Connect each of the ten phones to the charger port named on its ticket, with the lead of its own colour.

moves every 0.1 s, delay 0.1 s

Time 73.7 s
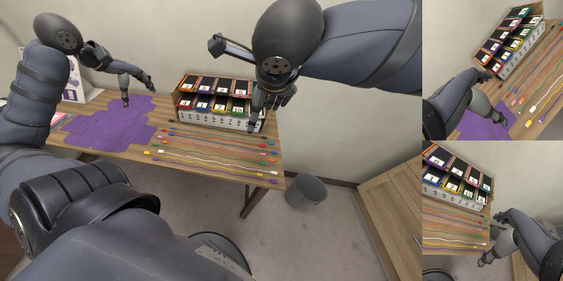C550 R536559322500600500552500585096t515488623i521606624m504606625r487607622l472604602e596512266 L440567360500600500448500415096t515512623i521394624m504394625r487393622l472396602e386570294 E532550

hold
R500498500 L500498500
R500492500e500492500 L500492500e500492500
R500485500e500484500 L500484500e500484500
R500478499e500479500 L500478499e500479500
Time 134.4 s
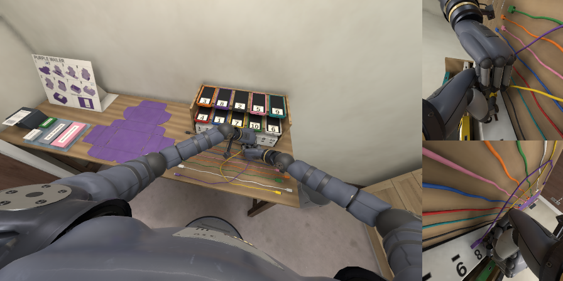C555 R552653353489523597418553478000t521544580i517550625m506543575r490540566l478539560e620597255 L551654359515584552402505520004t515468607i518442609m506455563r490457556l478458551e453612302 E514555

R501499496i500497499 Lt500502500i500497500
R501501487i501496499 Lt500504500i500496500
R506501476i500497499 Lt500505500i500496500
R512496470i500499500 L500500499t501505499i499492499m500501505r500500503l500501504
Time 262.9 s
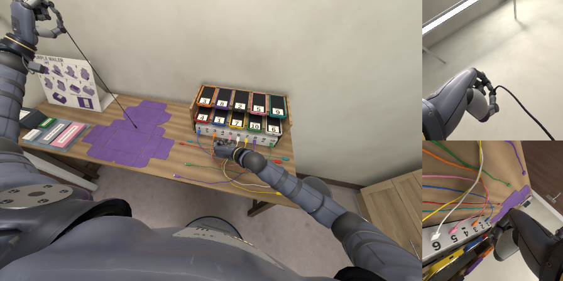C555 R517634345491521597417553481000t521544581i518547624m506543574r490541566l478538559e602612254 L379534399544514589484598493004t516467606i518439607m507455565r490458558l478459553e380567285 E514555

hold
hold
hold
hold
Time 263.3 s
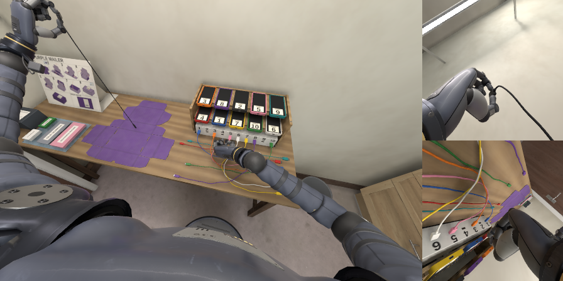C555 R517634345491521597417553481000t521544581i518547624m506543574r490541566l478538559e602612254 L379534399544514589484598493004t516467606i518439607m507455565r490458558l478459553e380567285 E514555

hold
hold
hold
L506506498499501502500
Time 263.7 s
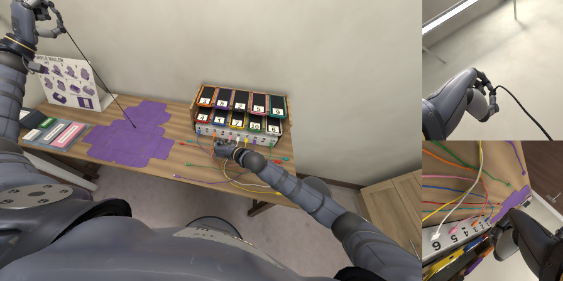C555 R517634345491521597417553481000t521544581i518547624m506543574r490541566l478538559e602612254 L379534399544514589484598493004t516467606i518439607m507455565r490458558l478459553e380567285 E514555

L513515495498502504500
L521525493497504507500
L528532491496505509500
L533538489496505510500
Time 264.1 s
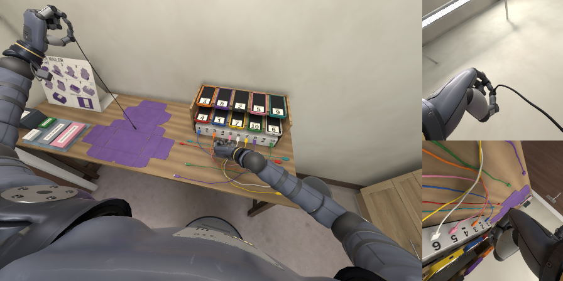C555 R517634345491521597417553481000t521544581i518547624m506543574r490541566l478538559e602612255 L386542397546520586476597490004t516467606i518439607m507455565r490458558l478459553e379568282 E514555

L534540488496505511500e496509484
L534539488496506511500t500498499i501504498r500499499e498509487
R500500500 L534539488496506512500t500497499i501505498m500500499l500500499e497504489
L535540488496506512500t500496498i501506497r500499498e497502490
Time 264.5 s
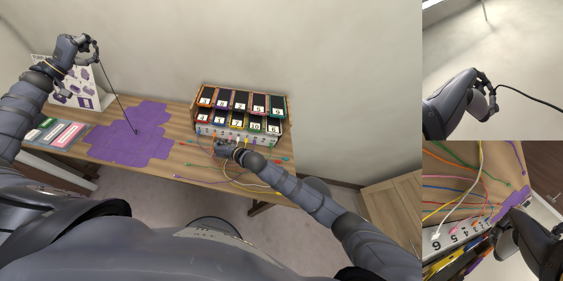C555 R517634345491521597417553481000t521544581i518547624m506543574r490541566l478538559e602612255 L400559392548532581460591487004t516467606i518439607m507455565r490457558l478459553e377571276 E514555

L535539487497506512500t500497498i501505498e497500492
L535538487497507513500i501504498m500500499e498500494
L534539487496507514500t500499499
L534539486496507514500m500500501r499500501l501500500
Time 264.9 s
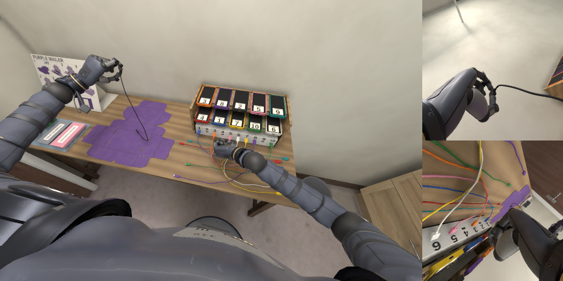C555 R517634345491521597417553481000t521544581i518547624m506543574r490541566l478538559e602612255 L413574387548544576445583487004t516467605i519439607m507455564r490457556l478459552e376572272 E514555

L535539485497507513500t500498499m500500501
L535538486498507513500i500503499
L534539486498507514500t500499499
L534538486498507514500t500498499i500504498
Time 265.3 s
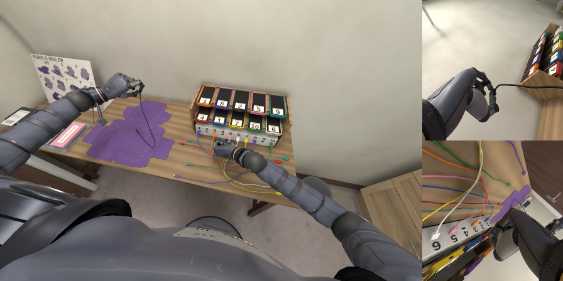C555 R517634345491521597417553481000t521544581i518547624m506543574r490541566l478538559e602612255 L428592382545556569429570490004t516467606i519439607m507455564r489457557l478459552e376572271 E514555

L535539486498507514500t500497499i501505498r500500499
L535539486498507514500t500496498m500500499
L535538485499507514500i501506497
L535537485499507514500t500495497i501507496
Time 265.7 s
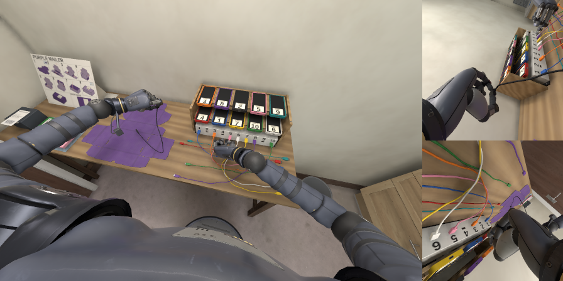C555 R517634345491521597417553481000t521544581i518547624m506543574r490541566l478538559e602612255 L444611375538568562414551497004t516467606i519440607m507455564r490457557l478459552e377573274 E514555

L535536485499507513500t500494497l500500499
L535534486499506512500
L536533485499506511500
L537531485499506511500
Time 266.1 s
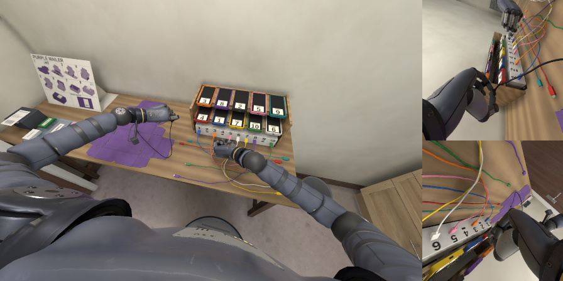C555 R517634345491521597417553481000t521544581i518547624m506543574r490541566l478538559e602612255 L459627369530575558406534505004t516467606i518440607m507455563r490457556l478459551e380576279 E514555

L537529485500506510500
L537526485500505509500
R499501500 L536525485499505509500e516509519
R495505498 L536524485499505509500
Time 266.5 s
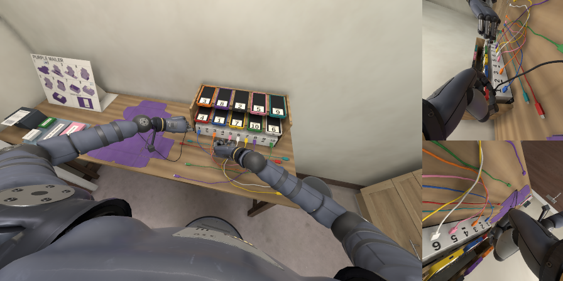C555 R517634345491521597417553481000t521544581i518547624m506543574r490541566l478538559e602612255 L474639363523580556403520512004t516467606i518440607m507455563r490457556l478459551e385579287 E514555

R489511496 L537525485499505509500t500496498i501506497
R481518495 L536523488499504508500t500495497i501507496
R475524495 L533522493499503507500
R474526499 L523517504500502505500
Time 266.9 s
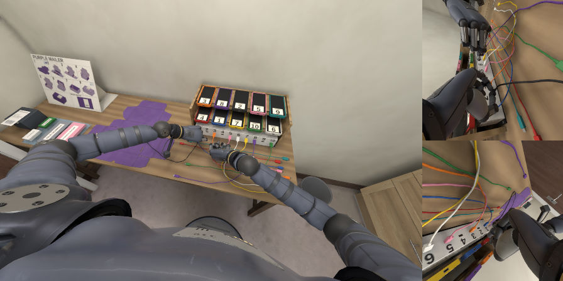C555 R511640343491521597417553481000t521544581i518547624m506543574r490541566l478538559e597615254 L490649357517583553402508519004t515467606i518440607m507455563r490457556l478459551e394585296 E514555

R477524505 L514513515t500497498i501505497
R481519510 L507508519t501498499i501504498
R484516512 L504506517t501499499i501503498l500500501
R488512512 L502502510m500500501r500500501
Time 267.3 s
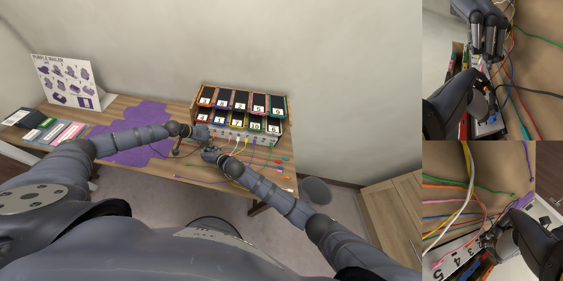C555 R503648345491521597417553481000t521544581i518547624m506543574r490541566l478538559e587620254 L495654362515584553402505520004t515467606i518439607m507455563r490457556l478459551e403590301 E514555

R491510510 Ll501500501
R495505506 L500500500i500503499l501500501
hold
L500500500
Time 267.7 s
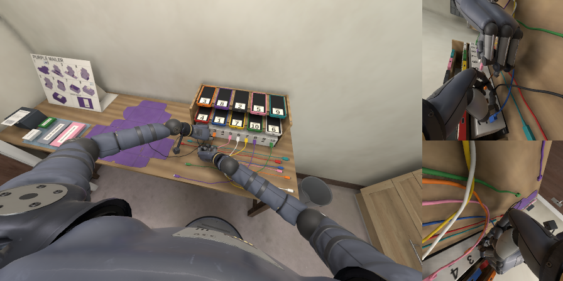C555 R498652349491520597417553481000t521544581i518547624m506543574r490541566l478538559e582620257 L496655365515584553402505520004t516467606i518439607m507455564r490457557l478459552e405591302 E514555

hold
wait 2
R500500503 L500499502500500501500
R499499506 L501499503500500502500
R499500509 L502499505
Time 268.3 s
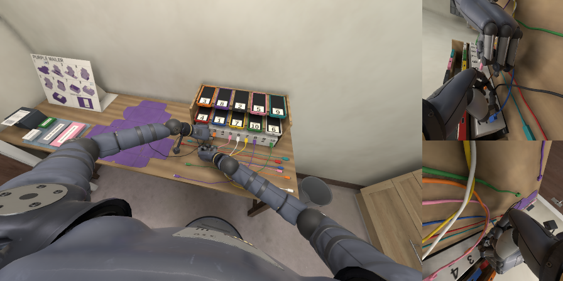C555 R499652350491521597417553481000t521544581i518547624m506543574r490541566l478538559e582620258 L496655365515584553402505520004t516467606i518439607m507455564r490457557l478459552e405591302 E514555

R498501511 L502499505
R498501512 L501499505
R497500512 L501500505
R498500511 L501500505
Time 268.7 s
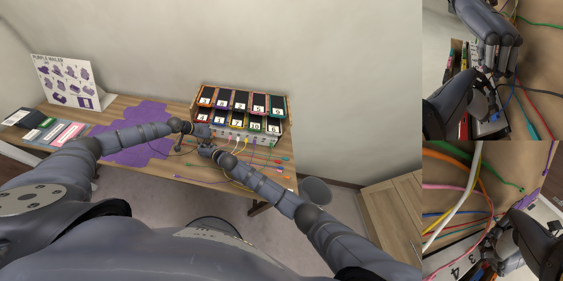C555 R498653354491521597417553481000t521544581i518547624m506543574r490541566l478538559e580618261 L496655367514584553402504520004t516467606i518439607m507455564r490457557l478459552e406591303 E514555

R499500510 L501500503
R499500509 L501500503i501504498m500500501
R499500509 Lt499498499
R499500507 L501500503t498497499i501505498m500500499r500500499l500500499
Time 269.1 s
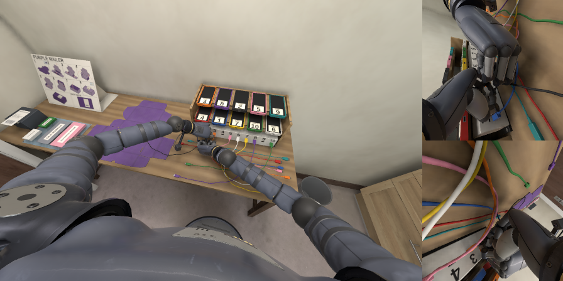C555 R497653359491520597417553481000t521544581i518547624m506543574r490541566l478538559e579617265 L497655368514584553402503520004t517467606i518439607m507455564r490457557l478459552e407591304 E514555

R500501506 Lt498496498i501506497
R500500506i499502500 Lt499495498
R501500506 L501501501t500494497i501507496
R502499505 L501501502t500496498i501506497m500500499
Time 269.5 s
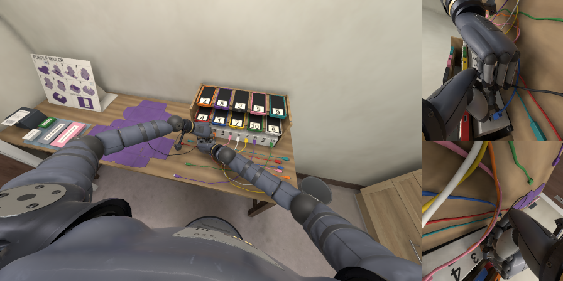C555 R497653361491521597417553481000t521544581i518547624m506543574r490541566l478538559e578615267 L497654369513584553402503520004t516467606i518440607m507455563r490457557l478459551e407591304 E514555

R503499506 L500501501t501498499i501504498
R504498507i499502501 L500501501t501499499m499500500
R504498509 Li501503498m500500501
Ri499503501 Lm500500502r500500501l501500501
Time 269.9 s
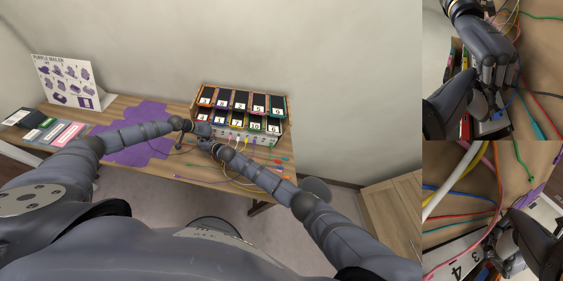C555 R497653362490521597417553480000t521544581i517547624m506543574r490541566l478538559e578614269 L497654370514584553402503520004t516467606i519439607m506455563r490457557l478459551e408591305 E514555

hold
Ri500501500 Lt500498499i500504498
Lm500500499r500500499
L501501501l500500499
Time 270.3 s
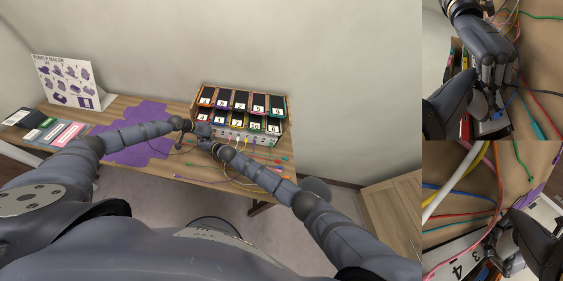C555 R497653362490521597417553480000t521544581i517549625m506543574r490541566l478538559e579614270 L497654370514584553402503520004t516467606i519439607m506455565r490457558l478459552e408591305 E514555

Ri499503501 Lt501499499i501503499
R504498509 Lm500500501l500500501
R504498511i499502501 Lt501498499r500500501
R504497513i500498500 Lt501497498i500504498l501500500
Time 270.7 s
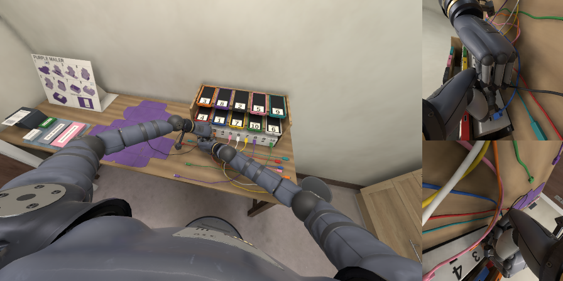C555 R498652362490521597418553480000t521544581i517550625m506543574r490541566l478538559e579614270 L497654370514584553402503520004t515467606i519440607m507455564r490457557l478459551e408591305 E514555

R504497515i500496499 Lt501496498m500500499r500500499
R504497516 Lt501495497i501505497l500500499
R505497518i500497499e495496506 Lt501494496i501506497
R506496519i501495498e495496507 Lm500500499
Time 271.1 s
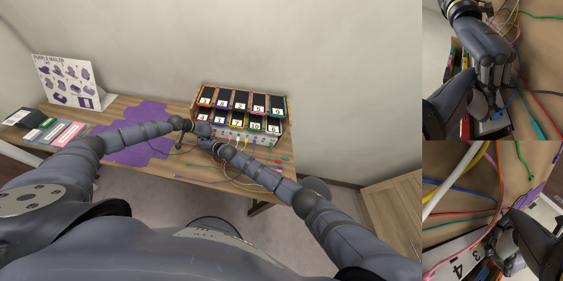C555 R498652363490522597418553480000t521544581i516552626m506543574r490541566l478538559e579613271 L497654370514584553402503520005t515467607i518440607m507455564r490457557l479459552e408591305 E514555

R507496521t501500500i501494498e497494509 L501502500t502493496
R507496522i501495498e498493511
R507495521i501493498
hold
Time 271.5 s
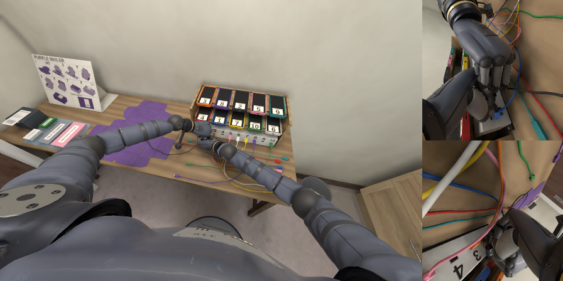C555 R498652364489523597418552479000t521544580i516553626m506543574r490541566l478538559e579613272 L497654371514584553402504520004t514467606i518440607m507455563r490457556l478459551e408591305 E514555

R506495521i501491497
Ri501490497
Ri502489496 Lt503492496i502508496
R505495519t499499500 Lt502494497i501506497
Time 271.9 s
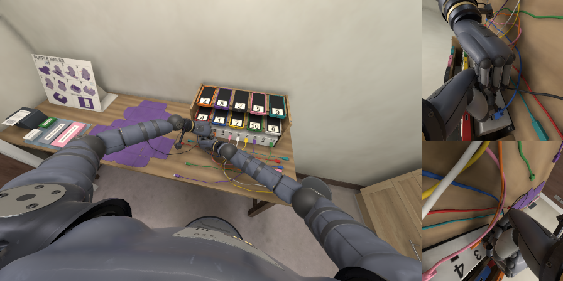C555 R498652365489523597418552479000t522544580i516552626m506543574r490541566l478538559e579613272 L497654371514584553402504520004t514467606i518440607m507455563r490457556l478459551e408591306 E514555

R505496514i502488496 Lt500498499i500502499
R505497507i502489496 Lt500501500i500499500
R504498499i502488496 Lt500503500i500497500
R503499491i502489496 Lt500505501i499496500
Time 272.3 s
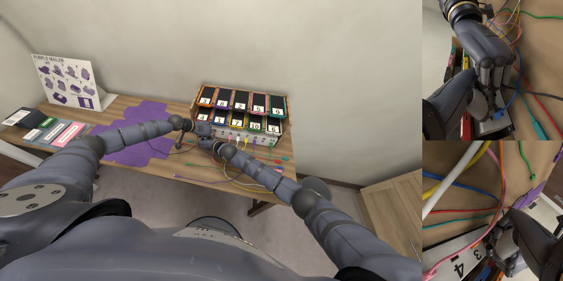C555 R498652364490522597418553479000t521544580i517550625m506543574r490541566l478538559e579613270 L497654370514584553402504520004t514467606i518440608m507455563r490457556l478459551e408591305 E514555

R504499483i501492497 Lt500505500i499496499m500500501
R506500477t500501500 L499501499t501506501i499493500m500501505r500501504l501501504
R510497475i500501500 L499498498t503506500i499493501m500500506l500501503
R513493475i499503501 L499495498t504504500i499494501m500500506r500503504l501502504
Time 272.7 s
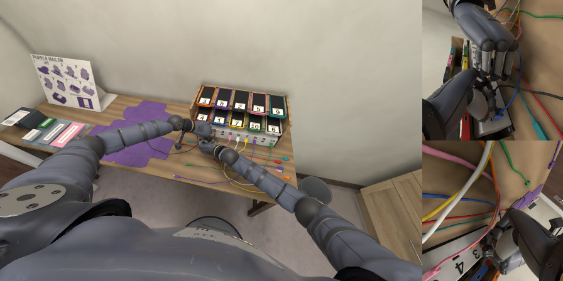C555 R500652357491521597417553481000t521543581i519540622m506543574r490541566l478538559e581617264 L497654370514584553402504520012t514472606i518435607m507456565r490458557l478459552e408591304 E514555

R513487476i499504502 L498492498t504503500i500499500m500500506r500501505l501501504
R511482478i499505502 L497489497t501499500i500502500m500501505l501501504
R508483483i499504502 L490484497r500499503l500500503
R506488489 L485480497t499498500r500500502
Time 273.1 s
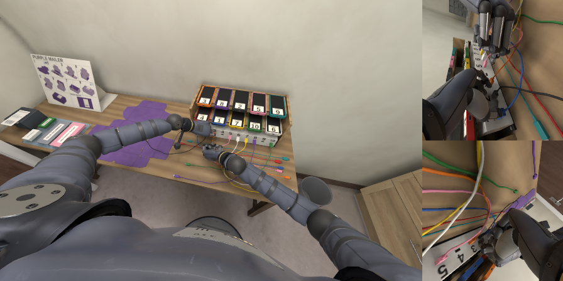C555 R504648348491521597417553481000t521544580i518544623m506543574r490541566l478538559e589618256 L496652368514584553402503520018t518477606i517430608m507456572r490460563l479461557e406589304 E514555

R503494494 L484482498
L488487499
L494493500r500500501
hold
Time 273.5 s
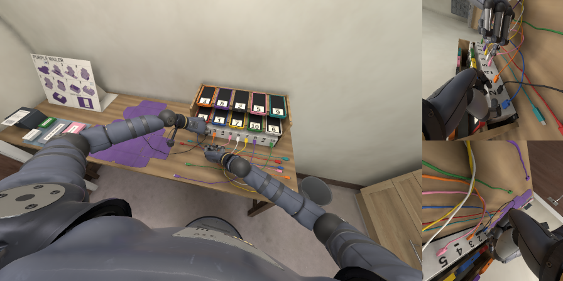C555 R507643344491521597417553481000t521544580i517546624m506543574r490541566l478538559e592618254 L490644367514584553402504520015t517475606i517432608m507457574r490460565l478461559e400585302 E514555

hold
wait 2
Ri499502501
Rt500501508i498512503
Rt498490531i497530504
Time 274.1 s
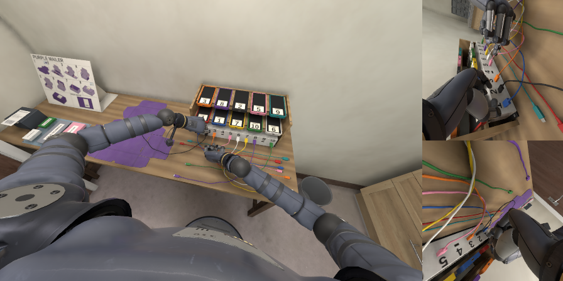C555 R507643344491521597417553481000t521544580i517547624m506543574r490541566l478538559e592618254 L490643367514584553402503520015t517474606i517432608m507457574r490460566l478461559e400585302 E514555

Rt496464542i498546501
Rt495446531i499545497l501501500
Rt497458512i501529495
Rt499477499
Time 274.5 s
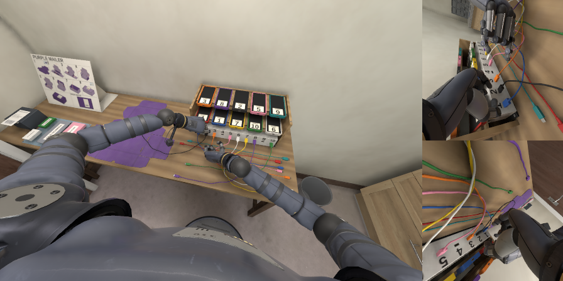C555 R507643344491521597417553481042t517512624i514593627m506543574r490541566l478539559e592618254 L490643367514584553402503520015t517474606i517432608m507457574r490460566l478461559e400585302 E514555

R500500500t499492498
hold
hold
Rt500499500 Lt502499501i500498501m500500501
Lt520489503i499485507m499500511r500501504l501500501
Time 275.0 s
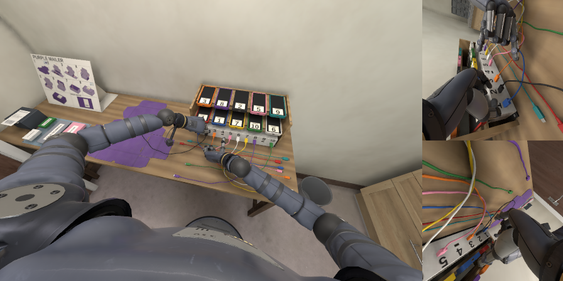C555 R507644344491521597417553481071t515489623i515606624m506543574r490541566l479539559e592618254 L490643367514584553402504520015t517474606i517432608m507457574r490460566l478461559e400585302 E514555

Lt541471498i500462509m498480540r499497524l500500512
Lt545453485i503442497m497431548r495463551l494485536
Lt527444471i507447485m499401518r493410536l484445540
L500499499t497448468i508470485m500414484r494406505l480421512
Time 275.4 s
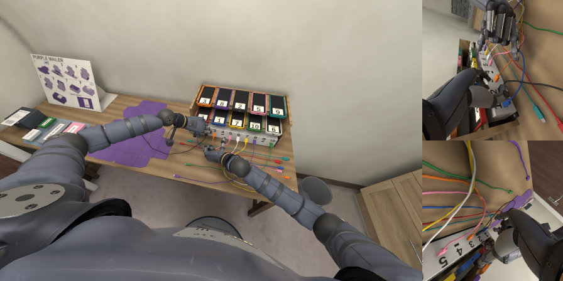C555 R507644344491521597417553481072t515488623i515606624m506543574r490541566l479539559e592618254 L490643367514584553402503520020t559447606i517391617m504433618r489454597l479460577e400585301 E514555

Lt489469479i507490492r498441482l486439491
Li503498498m500488489l496474487
Lt496504504i496516513m500513510r500502501l500496496
Lt495518512i491547526m499562522r501535516l503515509
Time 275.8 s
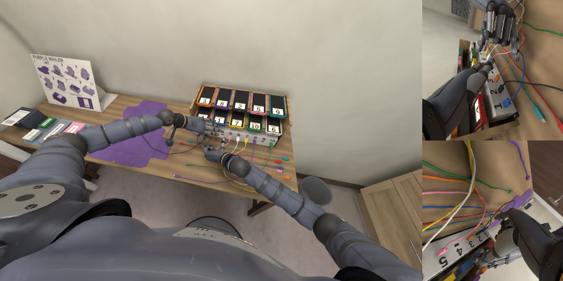C555 R507643344491521597417553481072t515488623i515606624m506543574r490541566l479539559e592618254 L490643367514584553402504520028t560398574i526361602m504348604r483361603l459383591e400585301 E514555

Lt487532513i493575522m501597494r505581504l510554511
Lt475542505i497568509m502584457r506586467l516573484
Lt470540495i500539498m501541452r505555451l513556460
Lt480526494i500514497r502517462l511522464
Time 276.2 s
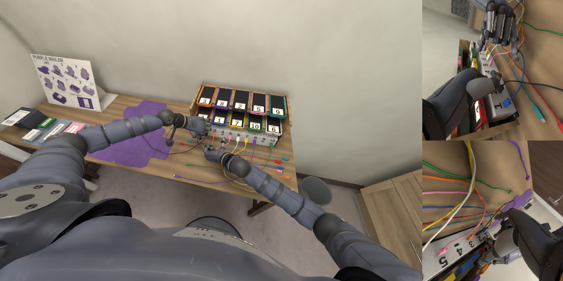C555 R507644344491521597417553481072t515488623i515606624m506543574r490541566l479539559e592618254 L490643367514584553402503520000t544428588i517434628m505448601r488444605l467440599e400585301 E514555

Lt489510495i500504499m501501492r501502485
Lt496505498m501500498r500500494l501500494
Lt497503499i500502500
Li500504499l500499497
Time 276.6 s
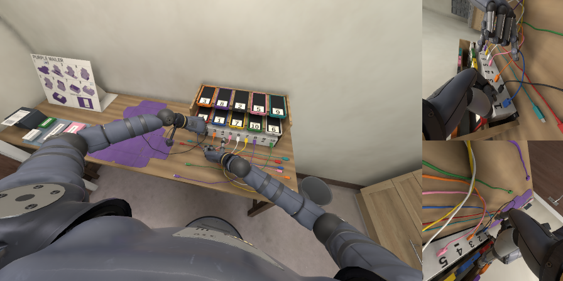C555 R507644344491521597417553481072t515488623i515606624m506543574r490541566l479539559e592618254 L490643367514584553402504520000t523453581i517448626m506456574r490460567l478462562e400585301 E514555

hold
R501500500500502500500t500509502i499487502 L498500500501501501500
R504499500499505501500t500513501i499483499 L494499498503502502500e495493499
R508498499498508502500t500514501i500485496 L488497496507503503500
